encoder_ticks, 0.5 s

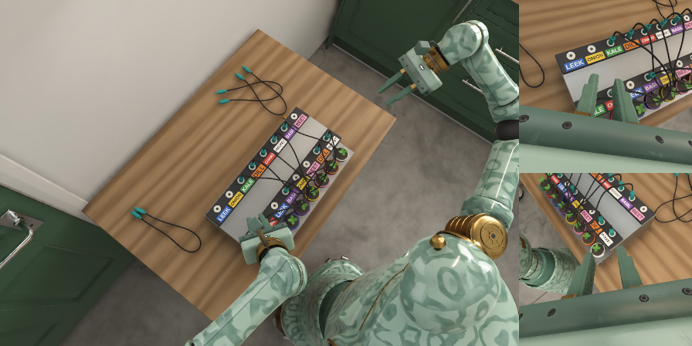R joints 112 73 -70 90 -86 109 -83, 502 -338 269, 18 68 -71, 97 -25 0, 30. L joints 135 53 -95 140 -128 86 47, 463 139 214, 64 -24 -73, -35 -94 0, 20. Torso joints 224. Base. Camera 364 261 1030, 22 -24 -95, -63 -78 5
3324,2880,1251,3077,1070,3292,1108,30,3582,2654,967,3642,591,3029,2585,20,224,0,0,2048

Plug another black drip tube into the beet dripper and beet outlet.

3339,2936,1265,3107,1066,3334,1103,30,3461,2909,946,3502,867,2799,1976,20,224,0,0,2048
